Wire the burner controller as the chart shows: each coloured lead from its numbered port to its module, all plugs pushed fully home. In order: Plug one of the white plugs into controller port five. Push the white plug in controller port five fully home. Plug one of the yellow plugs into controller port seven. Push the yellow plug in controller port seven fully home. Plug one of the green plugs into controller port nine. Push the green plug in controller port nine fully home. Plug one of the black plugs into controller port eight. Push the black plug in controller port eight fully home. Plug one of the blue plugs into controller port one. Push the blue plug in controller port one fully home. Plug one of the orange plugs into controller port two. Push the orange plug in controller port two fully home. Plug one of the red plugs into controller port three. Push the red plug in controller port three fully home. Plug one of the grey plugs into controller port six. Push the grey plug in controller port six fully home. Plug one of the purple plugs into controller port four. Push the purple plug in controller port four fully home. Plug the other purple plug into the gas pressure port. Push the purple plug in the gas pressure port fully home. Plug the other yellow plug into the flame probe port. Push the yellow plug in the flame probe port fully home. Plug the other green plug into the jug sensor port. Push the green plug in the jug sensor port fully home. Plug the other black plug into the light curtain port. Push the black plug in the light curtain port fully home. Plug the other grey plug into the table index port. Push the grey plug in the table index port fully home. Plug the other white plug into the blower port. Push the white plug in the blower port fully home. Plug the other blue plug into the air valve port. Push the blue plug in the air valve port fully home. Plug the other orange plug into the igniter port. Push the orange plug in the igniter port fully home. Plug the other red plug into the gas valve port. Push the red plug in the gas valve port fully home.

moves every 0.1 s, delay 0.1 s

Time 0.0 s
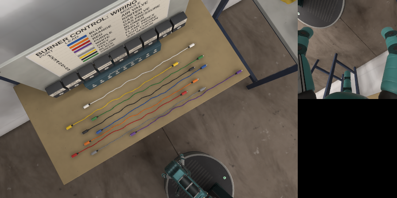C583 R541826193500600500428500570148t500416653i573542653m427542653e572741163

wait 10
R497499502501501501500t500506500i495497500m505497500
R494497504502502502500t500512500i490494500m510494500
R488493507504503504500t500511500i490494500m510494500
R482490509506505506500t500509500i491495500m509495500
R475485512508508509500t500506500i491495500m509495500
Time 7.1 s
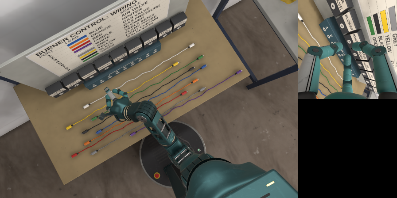C583 R458748289446556563548458577025t500480653i518510652m482510652e534744223

R500520500e500520500
R500524499e501522499
R500527499e502523498
R500527500e502522498
R500523501e500522500
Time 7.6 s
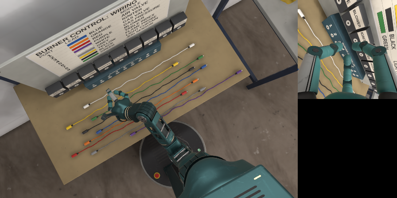C583 R458759289446556563548458577025t500480653i518510652m482510652e534754223

R500522501e500522500
R500520500e500522501
R500522499e500522500
R500522500e500522500
R500522500e500522500
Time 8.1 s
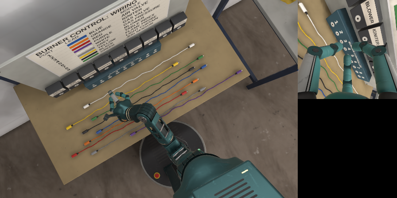C583 R458771289446556563548458577025t500480653i518510652m482510652e534765223

R500521500e500522500
R500521500e500522500
R500522500e500522500
R500521500e500522500
R500521500e499522501
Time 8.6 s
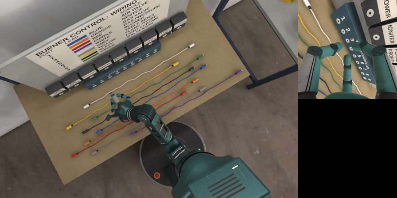C583 R458783289446556563548458577025t500480653i518510652m482510652e534777223

R500522500e500522500
R500521500e500522500
R500521500e500522500
R500520500e499522501
R500518500e498522502
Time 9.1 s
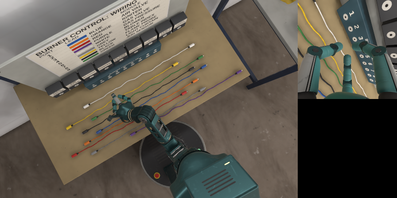C583 R458794289446556563548458577025t500480653i518510652m482510652e534788223

R500513500e498518503
R500507500e499510502
hold
hold
hold
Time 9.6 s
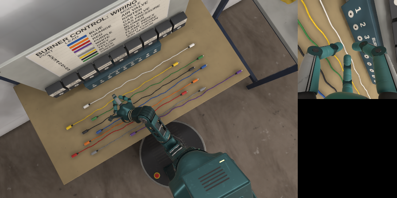C583 R458799289446556563548458577025t500480653i518510652m482510652e534795224

hold
R509502507500504500500
R520503516500509500500
R531503524500515500500
R539504530500519500500
R545505536500523500500
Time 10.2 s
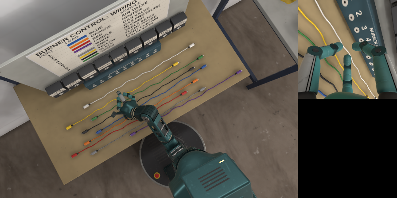C583 R465800295454556569556459572025t500480653i518510652m482510652e535795222

R550506540500525499500
R552506542500526499500
R552506542500527499500
R553506542500527499500
R553505542501526499500
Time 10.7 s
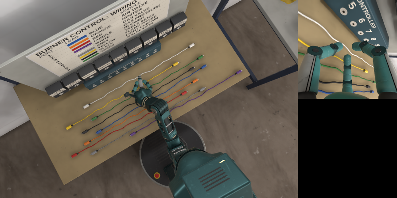C583 R491803315487557581581459542025t500480653i518510652m482510652e536795223

R553505542501526500500
R553505542500526500500
R553505542500526500500
R553505542500525500500
R553505541500524500500
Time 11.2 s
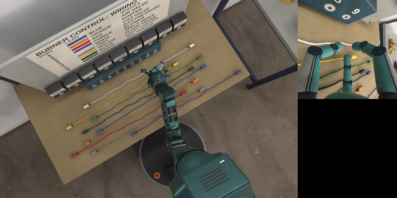C583 R520806337524556579591458502025t500480653i518510652m482510652e535794234

R551505539501523499500
R545504534501521499500
R538503528501518500500
R528501521500513500500
R519500515500509500500
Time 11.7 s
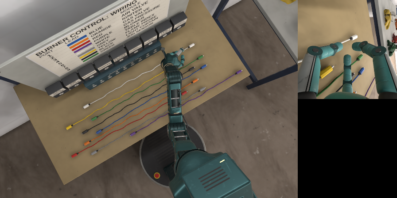C583 R545808355552556564585458467025t500480653i518510652m482510652e535789250

R509500508
R503500503
hold
hold
hold
hold
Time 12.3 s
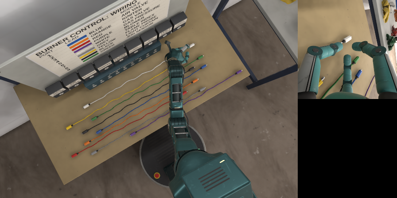C583 R550808359557556560582458460025t500480653i518510652m482510652e536787255

R505508505
R511515511
R516518516
R517516518
R515513516
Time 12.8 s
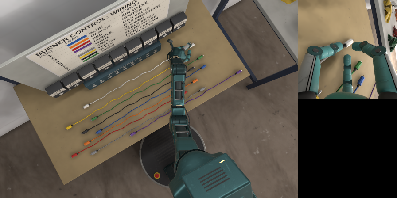C583 R555814364557556560582458460025t500480653i518510652m482510652e537786257

R512509512
R507505506t500498500
hold
Rt500496501m498501501
hold
Rt500499501i498499500m500500501
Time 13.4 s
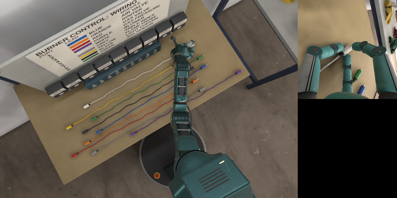C583 R559816369557556560582459460022t500481651i518510652m483510651e539784261

Rt500502501i496498500m502499501
hold
Rt500503501i496498500m503498501
Rt500500499i498499499m501499499
Rt500504497i494496496m506496496
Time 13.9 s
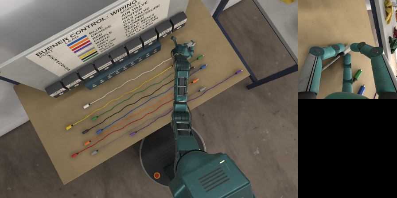C583 R559816369557556560582459460016t500484652i514508652m486508652e539784261

Rt500508496i490494494m511494493
Ri490494494m511494494
hold
Rt500507497i497498499m511494495
Ri499499500
hold
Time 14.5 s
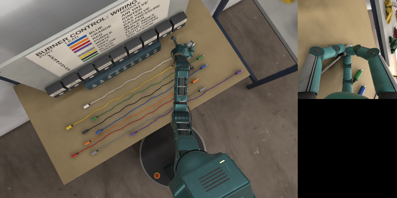C583 R559816369557556560582458460006t500485651i504502647m487507651e539784261

hold
R503497493
R506491485499500499500
R508479475499499497500t500506497i501500500m509495495
R507470467498497494500t500505498i502501501m507496496
R504464458497497492500t500506497i501500500m508495495
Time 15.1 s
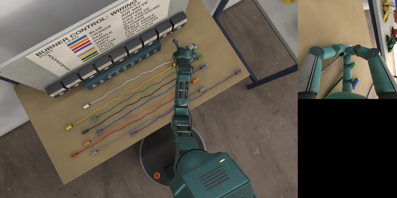C583 R562811361558555560581456462006t500485651i504502647m487507651e540786257

R500462451495498491500t500507497i499499499m510494494
R493465446495499490500t500508496i497499498
R487469444495499489500t500509496m511493494
R481475443495500489500i498499499m511493494
R477479442495502490500m511493494
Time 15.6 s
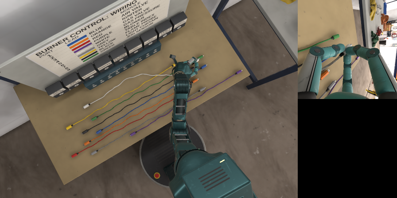C583 R559793335564549559574440469006t500485651i504502646m487507651e538792243

R475483441496503490500
R474485442497502490500
R472488449497500490500
R469491460497496490500
R461499482496489493500
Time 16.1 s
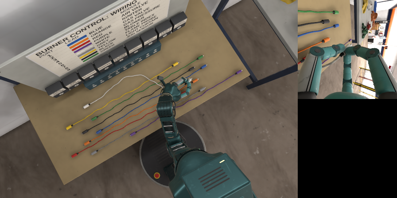C583 R546785307572541557563427473006t500485651i504502646m487507651e535795227

R454505502495483498500
R451506513495480507500
R453504515496479514500
R456501513496478517500
R458499511497477516500
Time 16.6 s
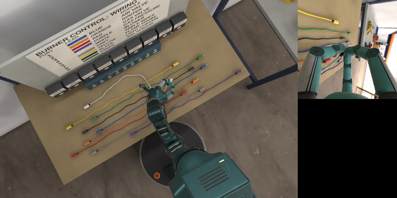C583 R523787309548549573573431499006t500485651i504502646m487507651e532794228

R458499510497475514500
R457502511498474512500
R456508511498473510500
R455514510499472509500
R455521510499472508500
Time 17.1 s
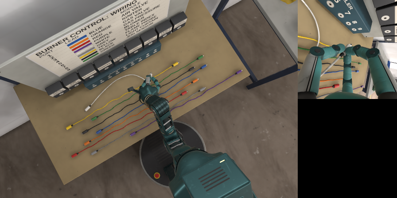C583 R499789315501559581577448537006t500485651i504502646m487507651e531794233

R455528509499473507500
R458532509500476507500t500508497m511492494
R463533509500480507500m511492494
R473528510500487506500m511492494
R483520511500493503500m510492494
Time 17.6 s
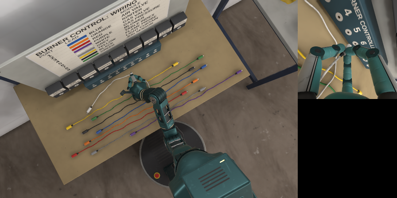C583 R477803319462557573562457566006t500485651i503502646m487507651e532793234

R492511507500497501500m510492494
R497504503t500507497i501500501m508493495
Rt500503498i505502503m504496497
Rt500502499i506503504m503496498
Rt500503499m503496498
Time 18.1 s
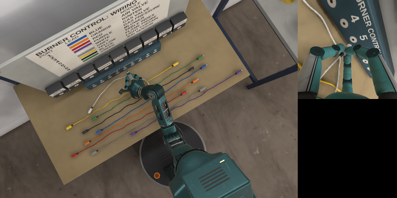C583 R473807322458556571560458568008t500484652i506503648m487508652e531793236

Ri502501501m503496498
Rm503496498
Rt500504498i499500499m504496498
R499499502500496501500m504495497
R498499505501492501500t500505498i498499499m505495497
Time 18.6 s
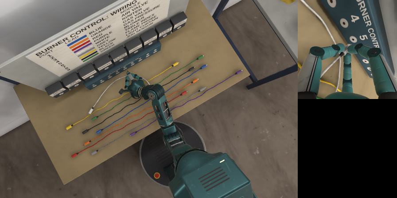C583 R473807322457556571560458569010t500484652i508505649m487508652e531793236

R497500507501492501500m505495497
R497500507501493500500m505495497
R497500505m505495497
R497500504500500500500m505495497
R498500503501503501500m505495497
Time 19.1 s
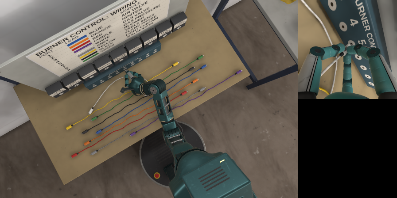C583 R472807325449555566552458574009t500485652i507504648m487508652e530792241

R498500502502504501500m505495497
R499500501502504501500m505495498
R499500501502504501500m505495498
R499501502t500506498i498499500m506494497
R498501503t500508497i497498499m508493496
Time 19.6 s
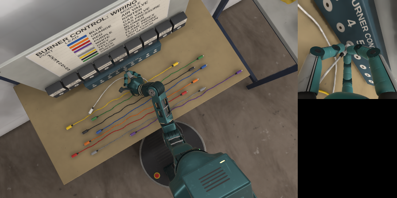C583 R471807325453552571557457570009t500485652i506504648m487508652e530792239

R498500504t500509496i496497497m509492494
R498500505t500510495i495497497m511491493
R497501506t500511494i495497496m512490492
R496501508m513490492
Rm513490492
